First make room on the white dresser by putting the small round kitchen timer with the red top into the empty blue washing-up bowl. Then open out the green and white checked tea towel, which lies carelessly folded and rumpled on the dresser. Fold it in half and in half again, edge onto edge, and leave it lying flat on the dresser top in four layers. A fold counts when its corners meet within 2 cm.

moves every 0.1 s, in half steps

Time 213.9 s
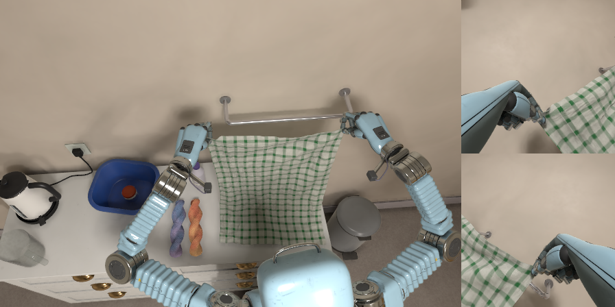C559 R586720405473589537468455584000t519583625i519593628m506569579r490565558l478562551e649753323 L478721397522589541480545413000t517421626i518406628m507429580r491435557l478438551e420750309

R498502520508502500500 L500520518508498502500
R497502522508502500500 L498522520508496502500
R497504524508504500500 L500524518508496502500
R497502524510504500500 L500524518510496502500
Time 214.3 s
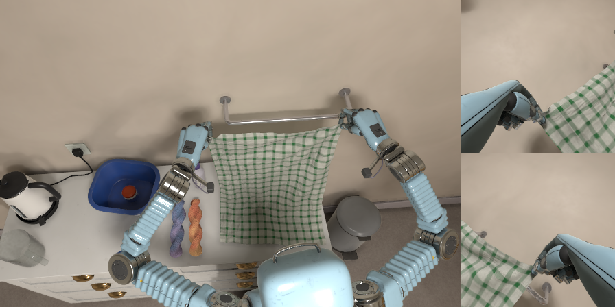C559 R585721411474586544470450581000t519583625i519593628m506569579r490565558l478562551e648755325 L477726402519586547482550415000t517421626i518406628m507429580r491435557l478438551e420755309

R498502520508504500500 L499520516508498502500
R499502516506502499500 L499516514506498501500
R498500510504502499500 L500510508504498501500
hold
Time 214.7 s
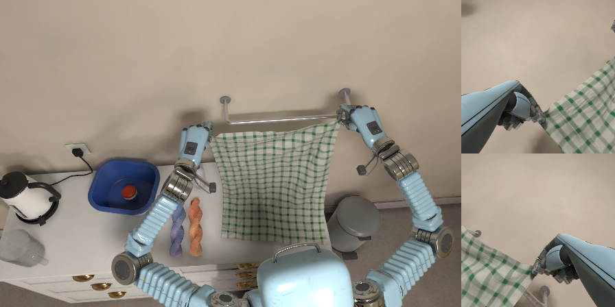C559 R584721415476584548471446579000t519583625i519593628m506569579r490565558l478562551e646756327 L477729406518584551483554417000t517421626i518406628m507429580r491435557l478438551e421759309

R500498498502500500500
hold
hold
hold
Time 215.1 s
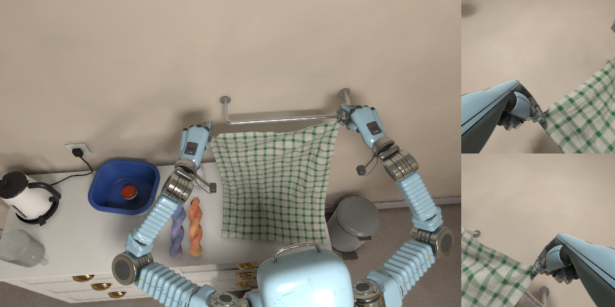C559 R584721415476584549471446579000t519583625i519593628m506569579r490565558l478562551e646757327 L477729406517584551483554418000t517421626i518406628m507429580r491435557l478438551e421759309

hold
hold
hold
hold
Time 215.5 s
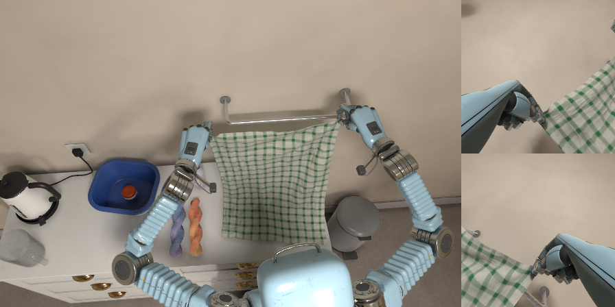C559 R584721415476584549471446579000t519583625i519593628m506569579r490565558l478562551e646757327 L477729406517584551483554418000t517421626i518406628m507429580r491435557l478438551e421759309

hold
hold
hold
hold
hold
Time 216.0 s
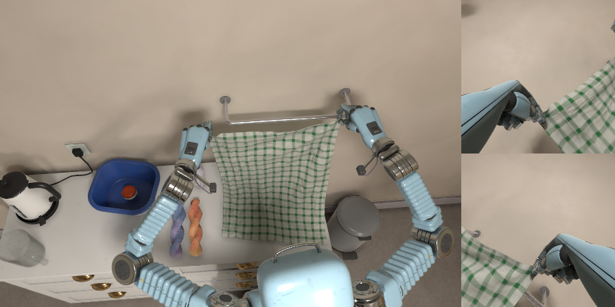C559 R584721415476584549471446579000t519583625i519593628m506569579r490565558l478562551e646757327 L477729406517584551483554418000t517421626i518406628m507429580r491435557l478438551e421759309

hold
hold
R501494488 L500490490
R502486472 L501480478
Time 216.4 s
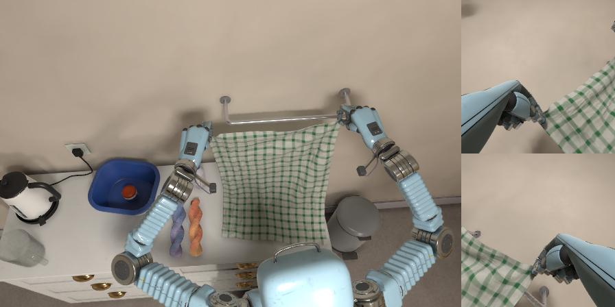C559 R584721413476584549471446579000t519583625i519593628m506569579r490565558l478562551e647757326 L477728405518584551483554417000t517421626i518406628m507429580r491435557l478438551e421758309

R505476448 L501462457
R508470428 L503448441
R508466418 L504442433
R506464415 L505442431
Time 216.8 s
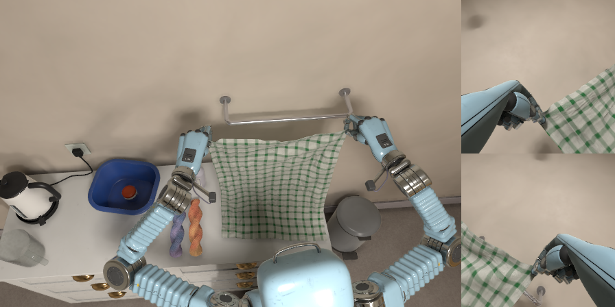C559 R586714398476584549472445579000t519583625i519593628m506569579r490565558l478562551e651753320 L478717392517584552483554418000t517421626i518406628m507429580r491435557l478438551e418752305

R506464417e516478475 L505442431
R506462417 L504442433
R507460422494498501500 L505446440496502499500
R506460428491498502500 L504450444493502496500
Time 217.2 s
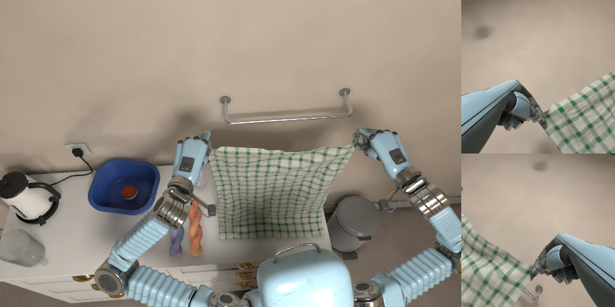C559 R587706380475584547471447580000t519583625i519593628m506569579r490565558l478562551e655748315 L479705378518585550483553417000t517421626i518406628m507429580r491435557l478438551e416742301

R506458434489496504500 L501456449491502496500
R506458436489496504500 L500458451489504495500
R506456436489496504500 L502458451489504494500
R506456436487496503500 L503460449489504494500
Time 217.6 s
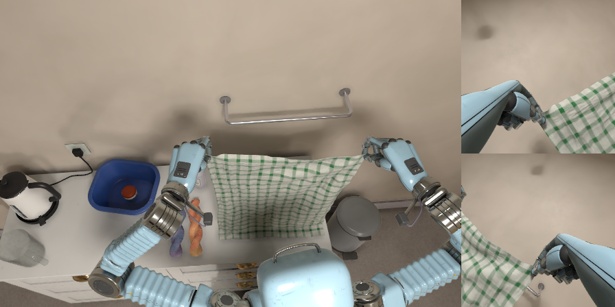C559 R588697366471587540471453583000t519583625i519593628m506569579r490565558l478562551e656738311 L480696367523587543483547413000t517421626i518406628m507429580r491435557l478438551e416733298

R506456436487496503500 L502462451489504495500
R505458440489498504500 L502464453491502496500
R504468452491498502500 L503472460493502496500
R503478466494498501500 L501480466495502497500
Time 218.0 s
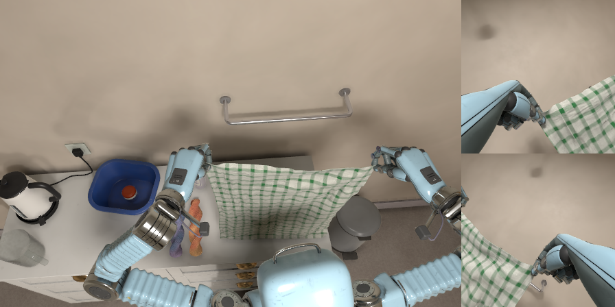C559 R589689353469589533470458586000t519583625i519594628m506569579r490565558l478562551e657728304 L480689357527589537483542411000t517421626i518406628m507429580r491435557l478438551e416725294

R500488480 L500488471
R499492485 L502490474
R501494488 L502494474
R503494488 L502494472
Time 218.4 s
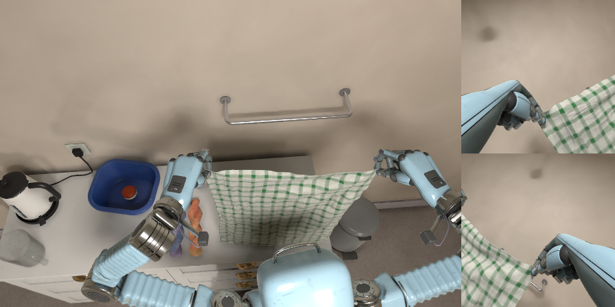C559 R589687350469590532470459586000t519583625i519594628m506569579r490565558l478562551e657725302 L481688351527589536483541411000t517421626i518406628m507429580r491435557l478438551e416723292

R503496486 L502496472
R501494486 L502496472
R501494488 L502496472
R501494488 L502496472
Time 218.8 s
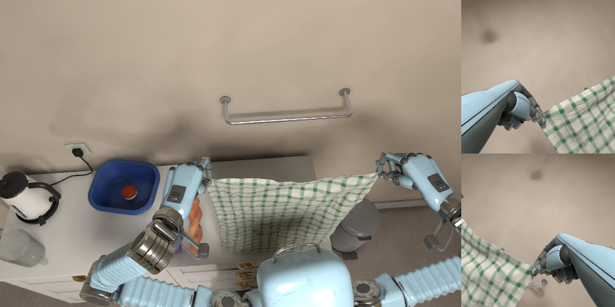C559 R590686348469590532470459586000t519583625i519594628m506569579r490565558l478562551e657724301 L481687345527589536483542411000t517421626i518406628m507429580r491435557l478438551e416722290

R501496486 L502496474
R501496486 L502496474
R501496488 L502496474
R500494490 L501496478
